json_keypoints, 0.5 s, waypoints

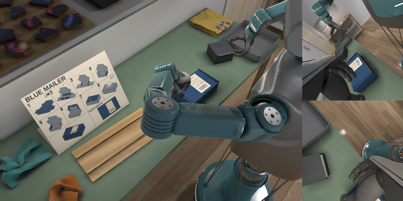R 378 -309 992, 79 -1 -62, -62 1 -79, 40, tips 15 19 124, 21 74 125, 4 74 126. L 411 115 994, 10 -2 -100, 8 100 -1, 45, tips 15 -17 124, 21 -76 125, 4 -77 126. Base. Camera 36 785 1856, 39 -50 -77, -78 -63 1
{"right": {"points": [283.2, -307.3, 1065.5, 396.3, -309.1, 1015.4, 359.1, -308.3, 967.9], "thumb": [15.1, 19.1, 124.0], "index": [21.1, 74.5, 125.2], "middle": [3.7, 74.2, 125.6]}, "left": {"points": [399.7, 117.0, 1113.1, 413.7, 146.8, 993.3, 408.8, 82.4, 994.1], "thumb": [15.1, -17.2, 124.1], "index": [21.2, -76.4, 125.4], "middle": [4.1, -77.1, 125.5]}, "base": [0.0, 0.0, 0.000]}

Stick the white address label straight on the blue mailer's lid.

{"done": true}
